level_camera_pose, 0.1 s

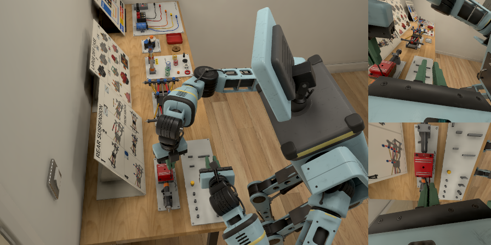R -45 991 715, 0 100 0, 92 0 40, 2. L 100 959 715, -13 28 95, 99 1 13, 16. Base. Camera 1147, 0 73 68, 100 0 0
R489748429500600500592500540002 L525740429487528595599501513016 B500500500

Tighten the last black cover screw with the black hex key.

R489748429500600500563500578000
